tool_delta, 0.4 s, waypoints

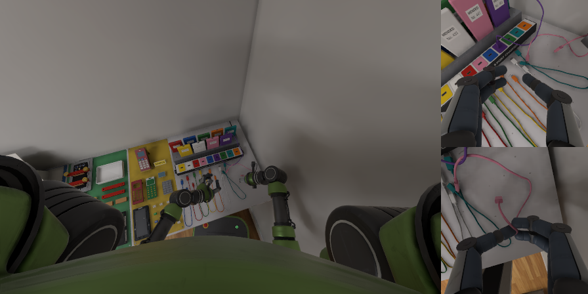R 160 880 259, -1 98 21, 100 0 5, 0, tips 0 -5 129, 12 5 130, -12 7 131. L -39 840 253, 29 62 73, 83 21 -51, 25, tips 0 22 145, 12 -21 146, -12 -20 146. Base. Head 3 62. Camera 953, 0 88 47, 100 0 0

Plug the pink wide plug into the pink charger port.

R500500500500501499500t500503498i500499499m500497498 L500500500500500500501t500500500i500500500m500500500 B501500500 E500500
